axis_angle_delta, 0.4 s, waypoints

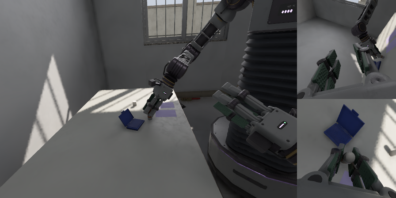R 546 -414 51, 46 -35 -82, -59 -80 2, 22. L 580 -85 207, -19 -93 31, -62 -13 -77, 46. Camera 947 17 358, -63 -67 -39, -72 70 -5

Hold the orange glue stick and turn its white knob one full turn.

right position: 0.0 0.2 1.9; rotation: 0.88 -0.32 -0.35 2.1; gripper: 1.2
left position: 0.0 0.0 0.0
